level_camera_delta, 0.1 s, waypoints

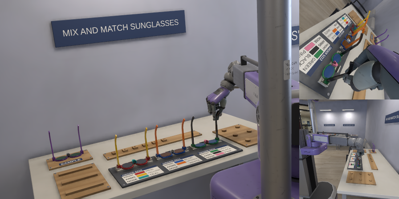R 259 417 1323, -6 99 11, -92 -1 -38, 0, tips 15 46 121, 16 60 122, 7 35 73, -8 29 64, -17 31 56. Base. Camera 534, -2 22 97, 99 10 0

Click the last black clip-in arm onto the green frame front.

R500502501499499500500t500499500i500501500m501500500r500499499l500500501 B500500500
